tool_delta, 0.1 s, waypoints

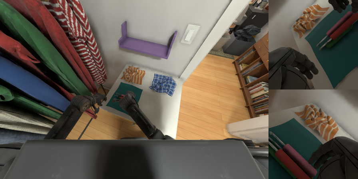R -38 608 302, -11 99 4, 23 -1 97, 29, tips 13 19 104, 18 60 105, 3 60 105, -11 61 102, -23 62 92. L -217 608 272, 0 100 1, -41 1 -91, 29, tips 12 -18 105, 18 -60 105, 3 -60 105, -11 -61 102, -23 -62 92. Base. Head 0 57. Camera 1497, 1 84 54, 100 -2 0

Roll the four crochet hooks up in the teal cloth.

R475464502494490482501t500499500i500501500m500501500r500501500l500501500 L512491517500500518499t500500500i500501501m500500500r500500500l500500500 B500501500 E501497
